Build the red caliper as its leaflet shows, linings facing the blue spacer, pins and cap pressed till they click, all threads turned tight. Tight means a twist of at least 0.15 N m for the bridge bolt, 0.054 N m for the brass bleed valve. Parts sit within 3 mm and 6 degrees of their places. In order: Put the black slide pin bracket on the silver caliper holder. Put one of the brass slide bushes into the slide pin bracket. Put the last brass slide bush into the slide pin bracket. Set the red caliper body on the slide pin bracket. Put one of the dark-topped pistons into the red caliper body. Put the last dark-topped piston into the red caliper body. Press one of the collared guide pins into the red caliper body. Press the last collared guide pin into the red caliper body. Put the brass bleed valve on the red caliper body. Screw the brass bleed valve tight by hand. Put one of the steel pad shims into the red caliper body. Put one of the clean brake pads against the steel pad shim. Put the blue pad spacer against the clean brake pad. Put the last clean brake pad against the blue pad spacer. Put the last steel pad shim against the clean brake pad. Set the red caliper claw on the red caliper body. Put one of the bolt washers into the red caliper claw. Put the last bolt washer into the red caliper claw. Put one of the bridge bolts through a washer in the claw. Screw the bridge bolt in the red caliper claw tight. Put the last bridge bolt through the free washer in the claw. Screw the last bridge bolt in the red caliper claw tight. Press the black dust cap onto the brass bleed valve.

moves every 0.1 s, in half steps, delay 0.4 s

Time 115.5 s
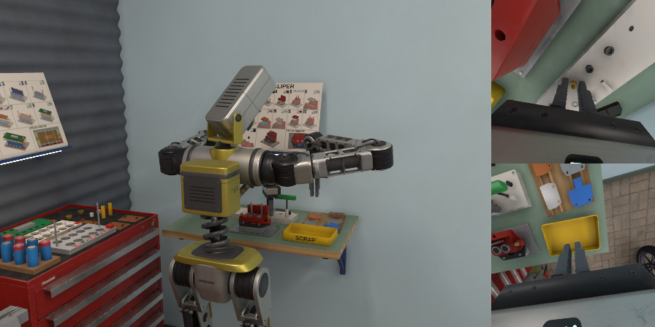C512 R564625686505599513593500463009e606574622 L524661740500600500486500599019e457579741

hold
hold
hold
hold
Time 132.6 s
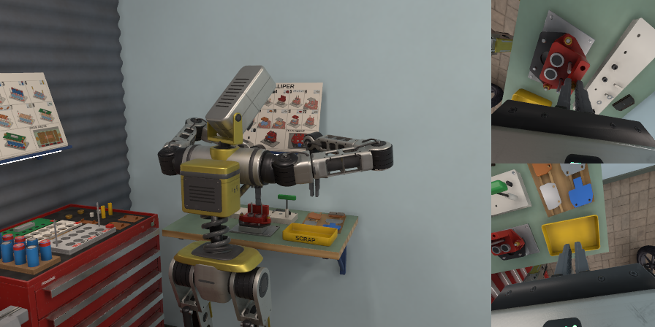C512 R564625686505599513593500463009e606574622 L511643721500600500522500597009e445566742

L500500500500618500500
L500500500500618500500
L500500500500620500500
L500500500500620500500
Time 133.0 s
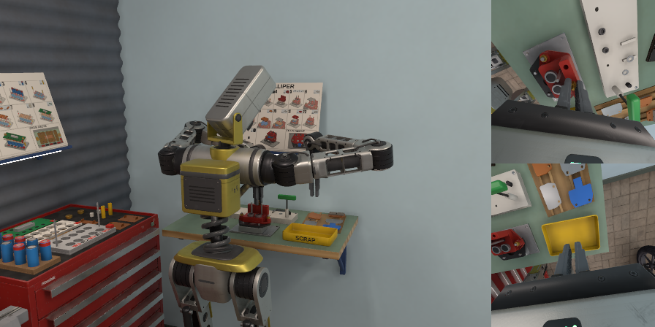C512 R564625686505599513593500463009e606574622 L511643721500600500593500536009e444569743

L500500500500618500500e502506501
L500500500500618500500
L500500500502620501500
L500500500500620500500
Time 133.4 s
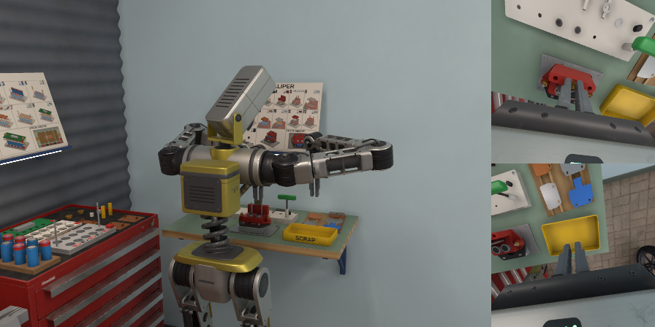C512 R564625686505599513593500463009e606574622 L511643721500600500592500461009e444572743

L500500500500612500500
L500500500500570500500
L500500500500526500500
hold
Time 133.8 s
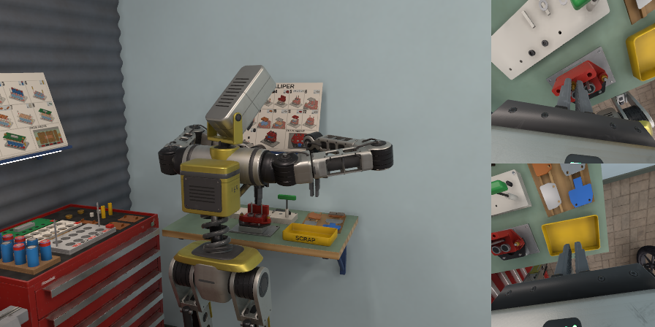C512 R564625686505599513593500463009e606574622 L511643721500600500519500402009e444574744

hold
L500500500500500500510
L500500500500500500507
hold
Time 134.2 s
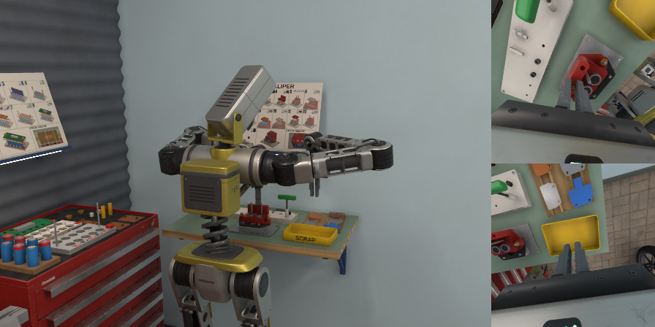C512 R564625686505599513593500463009e606574622 L511643721500600500488500401009e443575744

hold
L500500500500492500500e501492498
L500500500500452500500e501488498
L500498500500410500500
L500500500500388500500
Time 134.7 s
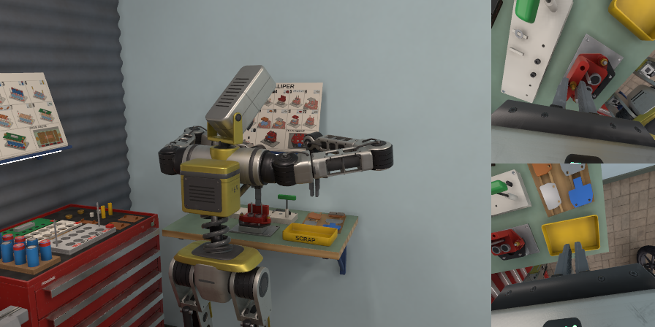C512 R564625686505599513593500463009e606574622 L511643721500600500488500401019e443575744

L500500500500382500500
L500500500500382500500
L500500500500384500500e502486496
L500500500500384500500
